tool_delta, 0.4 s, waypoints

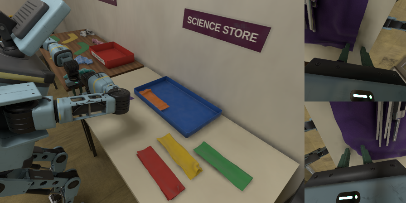R -342 700 821, -3 100 -2, 75 3 66, 32. L -495 700 961, -3 100 -2, -76 -4 -65, 32. Base. Camera 714, 1 62 79, 100 -2 0

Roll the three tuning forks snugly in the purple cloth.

R500499504500500500501 L500500503
